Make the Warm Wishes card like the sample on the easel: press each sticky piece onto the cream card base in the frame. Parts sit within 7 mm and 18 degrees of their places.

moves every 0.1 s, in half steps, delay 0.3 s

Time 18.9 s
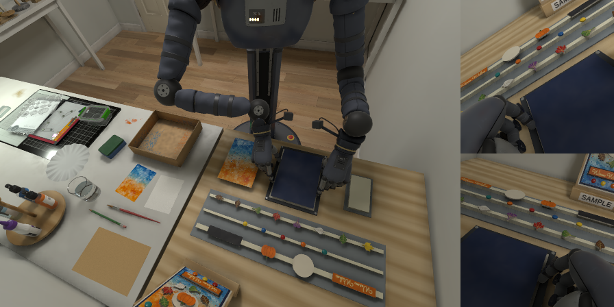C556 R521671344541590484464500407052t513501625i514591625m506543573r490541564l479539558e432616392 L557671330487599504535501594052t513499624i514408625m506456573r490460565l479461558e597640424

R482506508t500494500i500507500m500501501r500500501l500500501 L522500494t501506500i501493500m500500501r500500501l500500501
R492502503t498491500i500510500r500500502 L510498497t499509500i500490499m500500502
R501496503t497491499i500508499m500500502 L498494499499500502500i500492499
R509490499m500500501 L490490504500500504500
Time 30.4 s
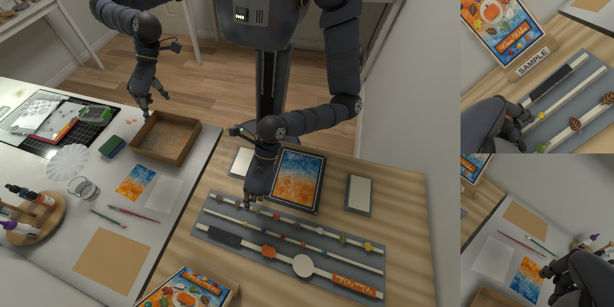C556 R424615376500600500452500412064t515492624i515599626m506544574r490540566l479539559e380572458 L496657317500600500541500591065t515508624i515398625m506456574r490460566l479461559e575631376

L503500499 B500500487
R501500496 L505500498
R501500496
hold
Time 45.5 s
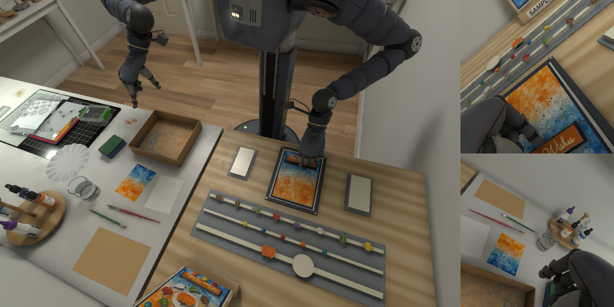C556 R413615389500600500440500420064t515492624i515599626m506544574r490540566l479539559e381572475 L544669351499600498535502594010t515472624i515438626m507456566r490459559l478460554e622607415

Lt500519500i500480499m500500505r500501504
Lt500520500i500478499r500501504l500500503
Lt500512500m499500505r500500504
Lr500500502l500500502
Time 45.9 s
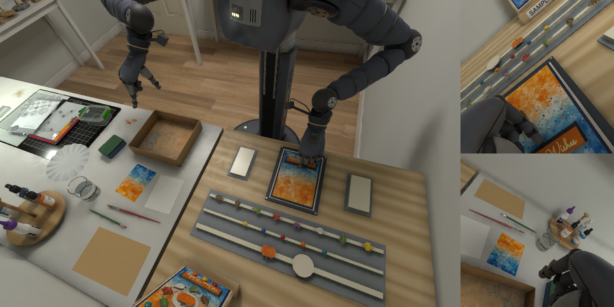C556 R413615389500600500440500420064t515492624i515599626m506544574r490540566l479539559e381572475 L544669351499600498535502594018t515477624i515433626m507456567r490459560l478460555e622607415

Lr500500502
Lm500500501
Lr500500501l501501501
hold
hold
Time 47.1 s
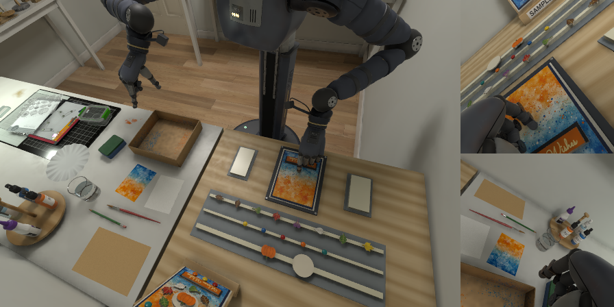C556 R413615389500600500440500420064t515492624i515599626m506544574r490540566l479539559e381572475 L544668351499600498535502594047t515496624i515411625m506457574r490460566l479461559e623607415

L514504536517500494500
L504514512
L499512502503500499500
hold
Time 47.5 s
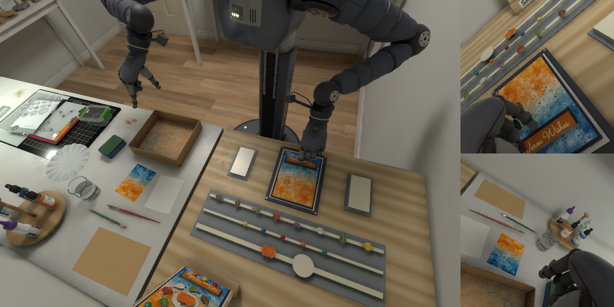C556 R413615389500600500440500420064t515492624i515599626m506544574r490540566l479539559e381572475 L547666358504599510535489593047t515496624i515411625m506457574r490460566l479461559e625602413

hold
L502494501i500499501e506492491
L501480498e508486486
L498478488500498500500e502494484
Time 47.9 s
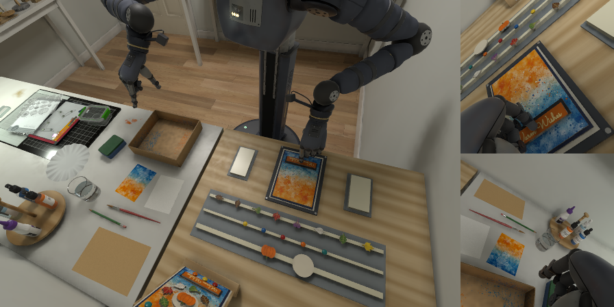C556 R413615389500600500440500420064t515492624i515599626m506544574r490540566l479539559e381572475 L548667360505599513535486593046t515496624i515411625m506457574r490460566l479461559e625602413

L495484474498496499500
L490490444497490501500
L485494414497482503500
L480496393495478502500
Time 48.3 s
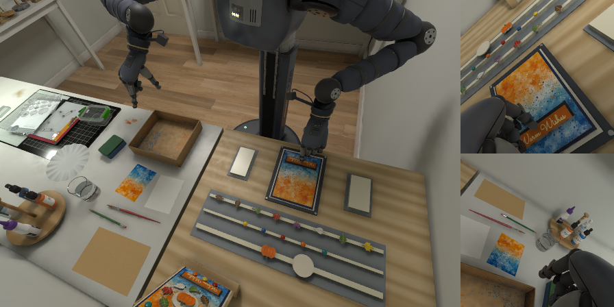C556 R413615389500600500440500420064t515492624i515599626m506544574r490540566l479539559e381572475 L548664359505599513534486593047t515496624i515410626m506457574r490460566l479461559e626601411

L480498384494476500500
L481498380494476500500e449540423
L479498382493476501500e443536428
L479498382493476501500e436536433
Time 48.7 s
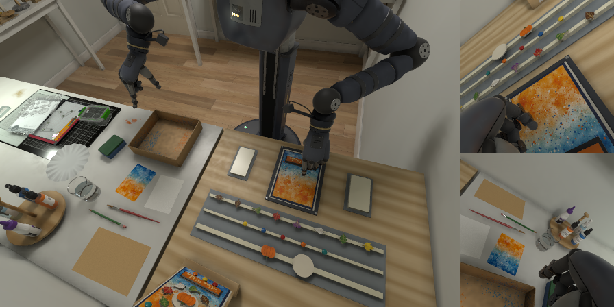C556 R413615389500600500440500420064t515492624i515599626m506544574r490540566l479539559e381572475 L545663345503599511525488596047t515496624i515410626m506457574r490460566l479461559e620608400

L479500382491476501500e430534438
L479500382492476499500
L478500383492474499500
L478500383492474499500
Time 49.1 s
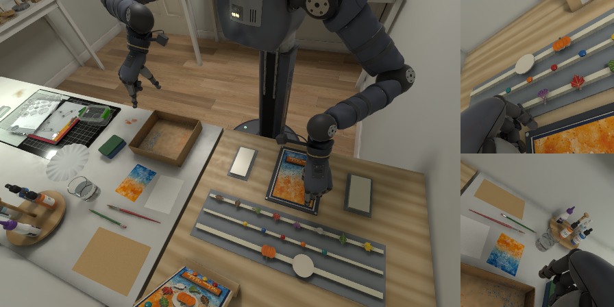C556 R413615389500600500440500420064t515492624i515599626m506544574r490540566l479539559e381572475 L540663316500600507505493600047t515496624i515410626m506457574r490460566l479461559e608617384

L478502383492476499500
L479506390492478499500
L480512404494480500500
L486518434494488500500
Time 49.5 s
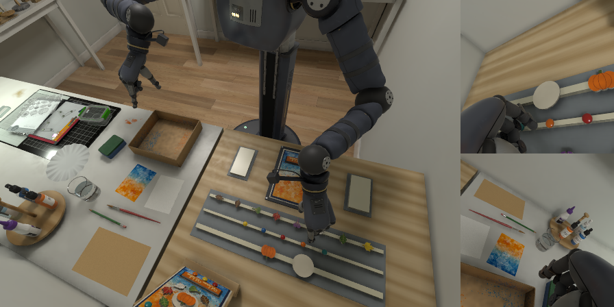C556 R413615389500600500440500420064t515492624i515599626m506544574r490540566l479539559e381572475 L536663289500600502485498599047t515496624i515410626m506457574r490460566l479461559e590622369

L493522465496494499500
L498526488498496499500
L501526498
L502520501
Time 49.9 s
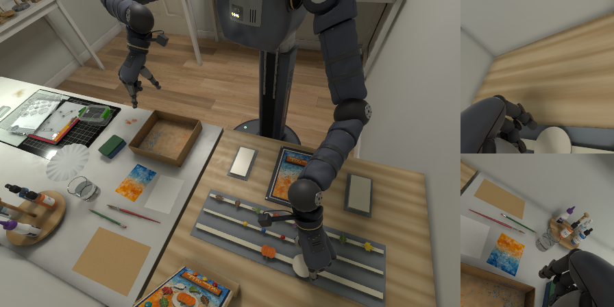C556 R413615389500600500440500420064t515492624i515599626m506544574r490540566l479539559e381572475 L532665268501600499472501596047t515496624i515410626m506457574r490460566l479461559e572621359

hold
hold
hold
Lt500496500i500502500
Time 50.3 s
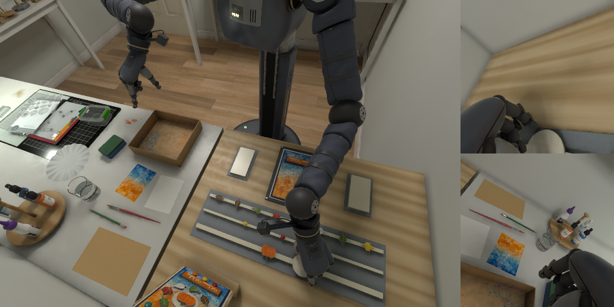C556 R413615389500600500440500420064t515492624i515599626m506544574r490540566l479539559e381572475 L532670267501600498470502595047t515496624i515410626m506457574r490460566l479461559e570622359

Lt500488500i500510500
hold
Lt500491500i500509500
Lt500501500i500499500
Lt500497500i500503500m500500499r500500499l500500499
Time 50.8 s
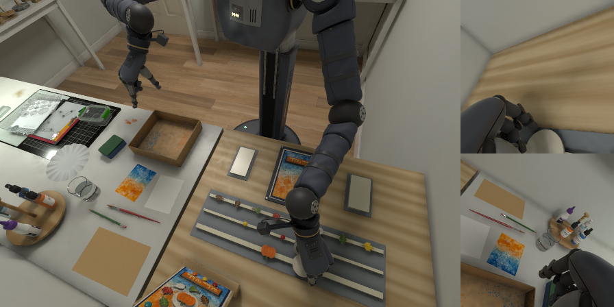C556 R413615389500600500440500420064t515492624i515599626m506544574r490540566l479539559e381572475 L531670267501600498470502595045t515494624i515411626m506457574r490460566l479461559e570622359

L500498500i501504499m500500497r500500497l500500497
L500486500t501495499
L499474502t501494499i501506499m500500497r500500497
L500472511m500500497r500500497l501499498
L503476525t500494500i500506500m500500497l501499498
L506480554m500500497r500499498e544508524
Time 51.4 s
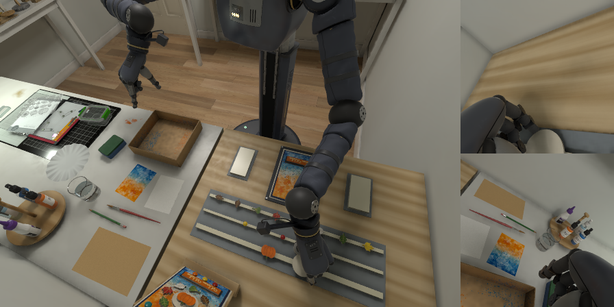C556 R413615389500600500440500420064t515492624i515599626m506544574r490540566l479539559e381572475 L531670267501600498470502595035t515488625i515418625m506457572r490460564l479461557e570622359

L510484584r500499498l500499498
L510492603
L511496612500500500500
L509500618
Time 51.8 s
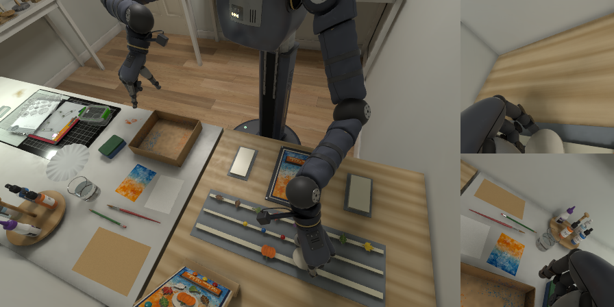C556 R413615389500600500440500420064t515492624i515599626m506544574r490540566l479539559e381572475 L532664273501600498470503595035t515487624i515418625m506457568r490460561l479460555e575622361

L509500618
L511502617e550504563
L512504615e548500562
L511510608e540500561
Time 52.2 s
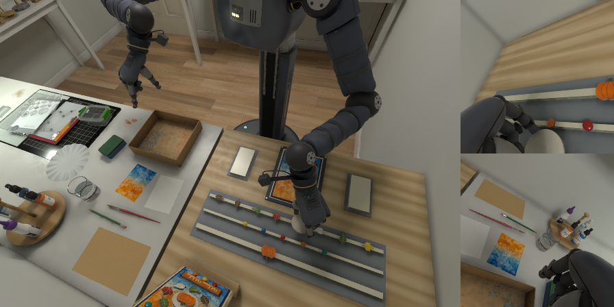C556 R413615389500600500440500420064t515492624i515599626m506544574r490540566l479539559e381572475 L534662294501600497470503595035t515487624i515418625m506457567r490459559l479459553e588626374

L509518596
L506524567
L503528536
L501524513
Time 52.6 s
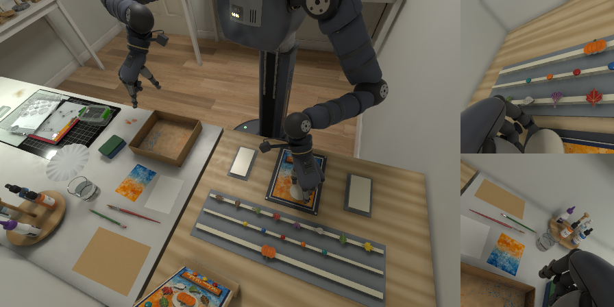C556 R413615389500600500440500420064t515492624i515599626m506544574r490540566l479539559e381572475 L536663322501600497470503595035t515487624i515418625m506457567r490459559l479459553e598627388

L500516504
L500508500
hold
hold
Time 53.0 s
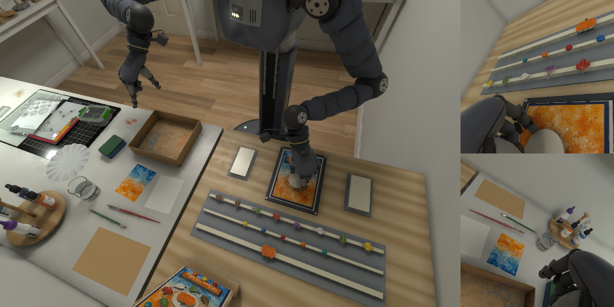C556 R413615389500600500440500420064t515492624i515599626m506544574r490540566l479539559e381572475 L537669331501600497470503595035t515487624i515418625m506457567r490459559l479459553e601627396

Lt500495500i500504500m500499499r500499500
Lt500498500i500502500m500500499
Lt500501500i500499500m500501500r500501500
Lt500502500i500498500m500501501r500501500
Lt500504500i500497500
Lt500505500i500496500
Lt500506500i500495500m500500503r500500502l500501502
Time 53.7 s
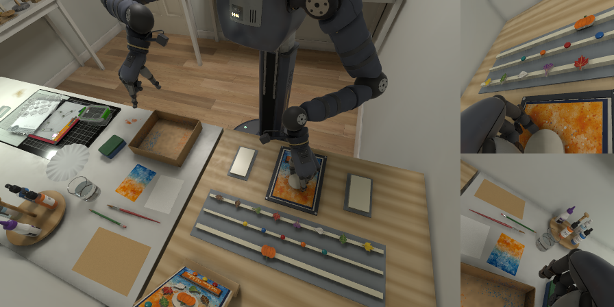C556 R413615389500600500440500420064t515492624i515599626m506544574r490540566l479539559e381572475 L537670331501600498470503595036t515488625i515417625m506457566r490459559l479459553e601627396

Lt500505500m500500505r500500504l500500503
Lm500499505
Lm500499504r500500504l500500503
Lr500500502
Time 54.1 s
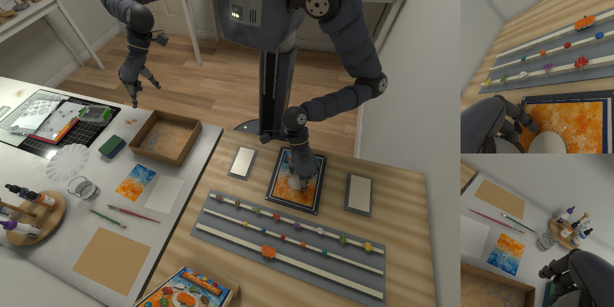C556 R413615389500600500440500420064t515492624i515599626m506544574r490540566l479539559e381572475 L537670331501600498470503595043t515493625i515413625m506457568r490460560l479459554e601627396

Lr500500502
L500498500m500500501r500500502l500501501
L500496500
L499492502
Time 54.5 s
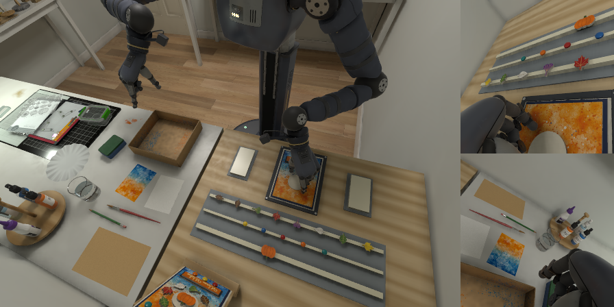C556 R413615389500600500440500420064t515492624i515599626m506544574r490540566l479539559e381572475 L537670331501600498470503595047t515496625i515411625m506456574r490460565l478460558e601627396

L497490507504500501500l501500501
L495490517509500504500
L488490536519500506500
L484494550525500508500
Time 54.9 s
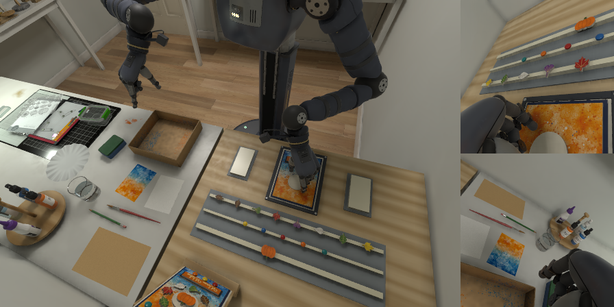C556 R413615389500600500440500420064t515492624i515599626m506544574r490540566l479539559e381572475 L537669332501600498470503595047t515496625i515411625m506456574r490460566l478461558e601627396

L488504536517500505500
L497516514
L499514502502500501500l500501500
hold
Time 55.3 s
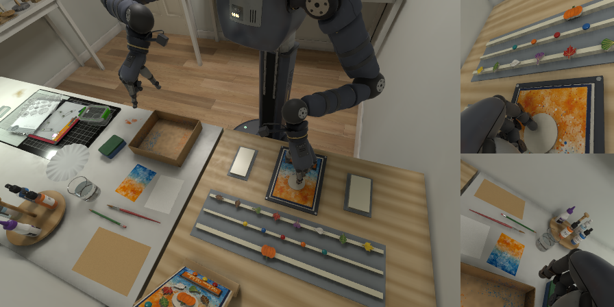C556 R413615389500600500440500420064t515492624i515599626m506544574r490540566l479539559e381572475 L534667340496599512470488595047t515496625i515411625m506456574r490460566l479460559e599629397

L502494501e504496491
L501480498i501499500e501494486
L496470490
L493468484
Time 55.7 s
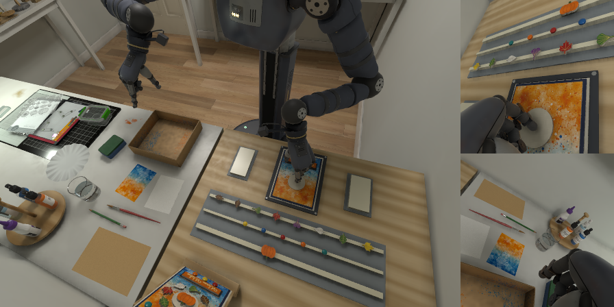C556 R413615389500600500440500420064t515492624i515599626m506544574r490540566l479539559e381572475 L534668341496599513470487595047t515496625i515411625m506456574r490460566l479461559e599629398

L496480488
hold
hold
hold
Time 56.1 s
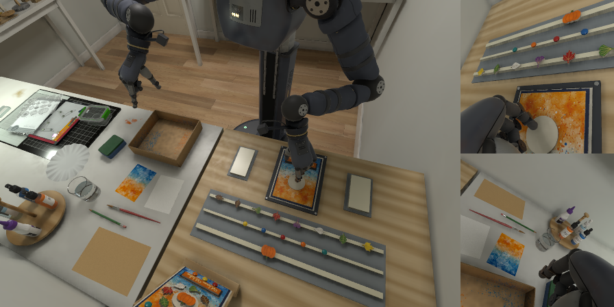C556 R413615389500600500440500420064t515492624i515599626m506544574r490540566l479539559e381572475 L533662339496599513470486594047t515496625i515411625m506456574r490460566l479461559e598629394

Li500499500
Lt500504500i500495500
Lt500510500i500489500
Lt500514499i500487499
Lt500512498i500490498
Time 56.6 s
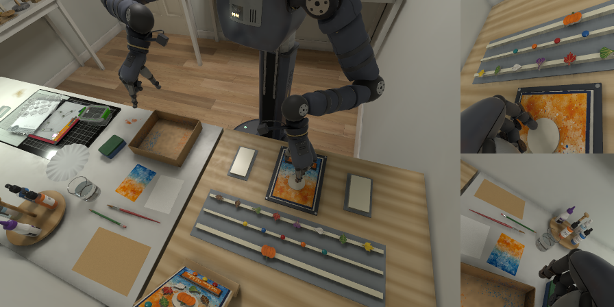C556 R413615389500600500440500420064t515492624i515599626m506544574r490540566l479539559e381572475 L533662339496599513470486594048t515496625i515410625m506456574r490460566l479461559e598629393

hold
hold
hold
hold
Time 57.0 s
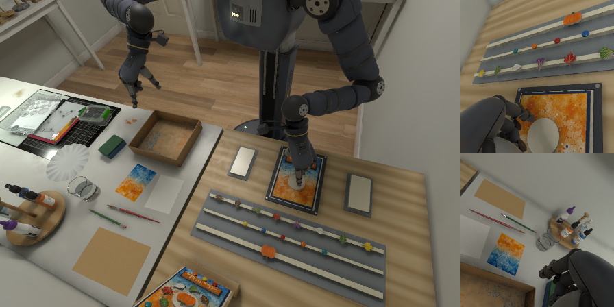C556 R413615389500600500440500420064t515492624i515599626m506544574r490540566l479539559e381572475 L533662339496599513470486594068t515509624i515397624m506456574r490460566l479461559e598629393

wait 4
Lt500498501i500502501
L496502494500496500500t500485501i500516501
L491504484498488499500t500483500i500518497
L483510461494472498500t501487498i500514495
L474516442493458495500t500492493i500512483
L466520428491448494500t501489486i501511486
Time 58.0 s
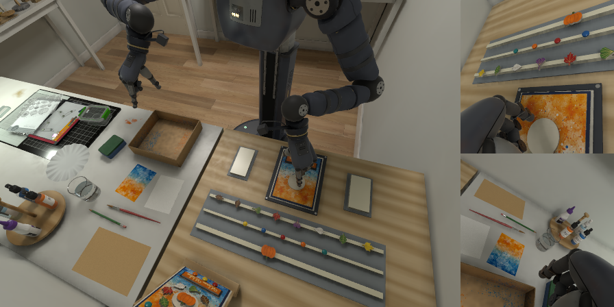C556 R413615389500600500440500420064t515492624i515599626m506544574r490540566l479539559e381572475 L533662338496599513469486594065t515508624i515399625m506456574r490460566l479461559e597629393

L464520423491444494500t500490485i501510490
L463516420492442493500t501489489i501510497e390510445
L463510420493442491500t501489495i501505500
L465510426493446491500t501493499
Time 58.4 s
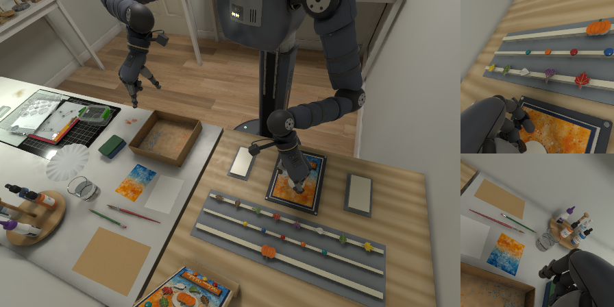C556 R413615389500600500440500420064t515492624i515599626m506544574r490540566l479539559e381572475 L528665326495600507443491582036t516490617i516422610m506456574r490460566l479461559e581635387

L470514436494454493500t500497499i501505499m500500499r500500499
L479516455496468494500t500502500i500502500m501500500
L490518477497482497500t500500499m501500500
L497518490498492499500i500501500m500500501
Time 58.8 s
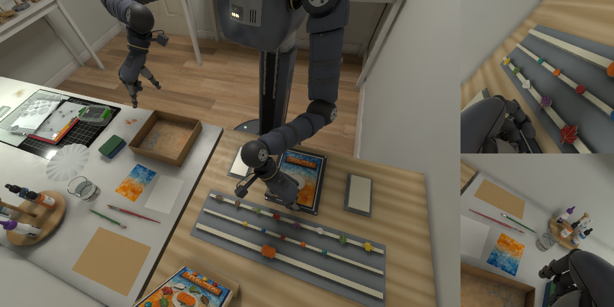C556 R413615389500600500440500420064t515492624i515599626m506544574r490540566l479539559e381572475 L520668309500600501414499550019t517477607i517429608m506456574r490460566l479461559e556635375

L501514498t500493498i501507497m500500498r500500498l500499498
Lt500499500i500501499m499500500r499500500l500499500
Lt500499501i499497501r500500501l500500501
Li499495502
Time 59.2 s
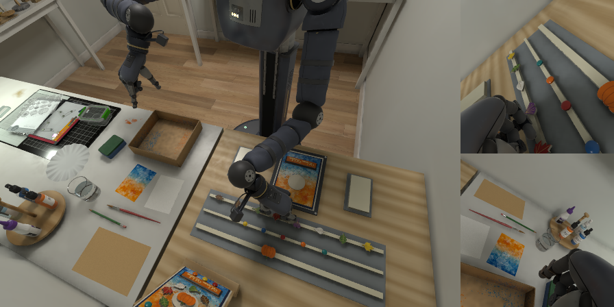C556 R413615389500600500440500420064t515492624i515599626m506544574r490540566l479539559e381572475 L517672302503600499406503535018t517477606i517432608m507456574r490460566l479461559e546633371

hold
L500502500t501496500i501504500
L502502501t501495500i501505500
L502502501i501505500
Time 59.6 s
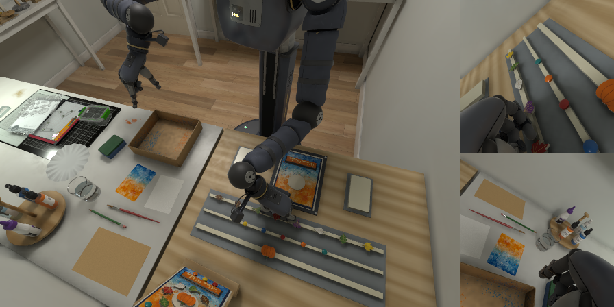C556 R413615389500600500440500420064t515492624i515599626m506544574r490540566l479539559e381572475 L517673302502600499406503535016t517475606i517432608m506456574r490460566l479461559e546633371

Li500505500
Lt500503500i500503500
Lt500501499i500502499m500500499r500500499l500500499
Lt499499498i500502498m500500497r500500497l501500497
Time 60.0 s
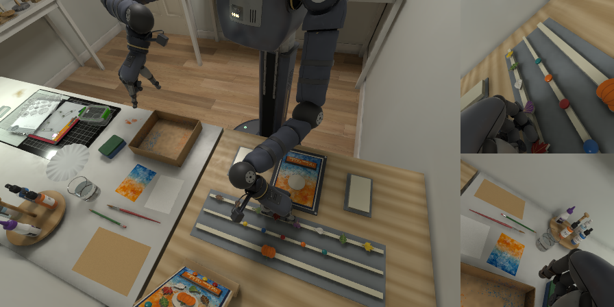C556 R413615389500600500440500420064t515492624i515599626m506544574r490540566l479539559e381572475 L517673302502600499406503535010t518471607i518435608m506456574r490460566l479461560e546633371

Lt500496499i501504498
Lm500500497r500500497
L500492500t500499500i500502500m500500497r500500497l500500498
L502486501m500500497l500499498
